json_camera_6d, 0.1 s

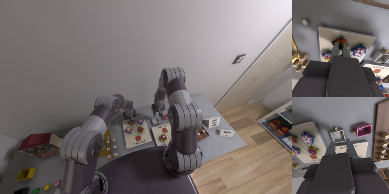R 94 142 869, 0 65 76, 96 -21 17, 38. L -126 197 884, -1 64 77, 96 -22 19, 14. Base. Head -17 50. Camera 867, 0 -64 -77
{"right": {"position": [0.094, 0.142, 0.869], "rotation": [-0.270, -0.730, 0.628, 0.963, -0.205, 0.175], "gripper": 0.038}, "left": {"position": [-0.126, 0.197, 0.884], "rotation": [-0.290, -0.737, 0.611, 0.957, -0.219, 0.190], "gripper": 0.014}, "base": [0.000, 0.000, 0.000], "head": [-0.300, 0.869]}

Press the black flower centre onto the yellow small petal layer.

{"right": {"position": [0.094, 0.142, 0.870], "rotation": [-0.270, -0.731, 0.627, 0.963, -0.206, 0.174], "gripper": 0.038}, "left": {"position": [-0.126, 0.202, 0.889], "rotation": [-0.290, -0.734, 0.614, 0.957, -0.224, 0.185], "gripper": 0.000}, "base": [0.000, 0.000, 0.000], "head": [-0.298, 0.869]}
